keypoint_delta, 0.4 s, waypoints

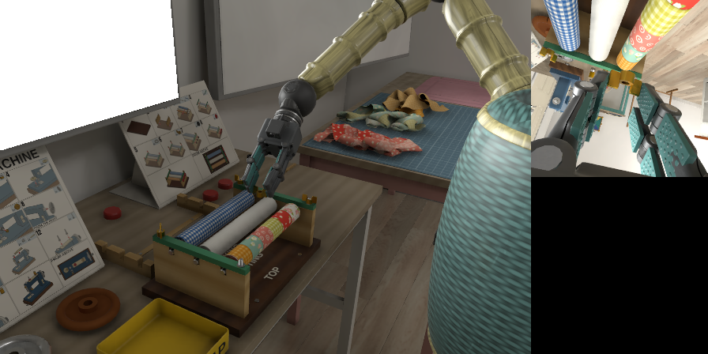R 8 426 916, -34 58 -74, 91 0 -41, 34. Base. Camera 1394, 2 41 91, 100 -4 0

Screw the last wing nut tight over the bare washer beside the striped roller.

R473503369531498482485498507 B500500500
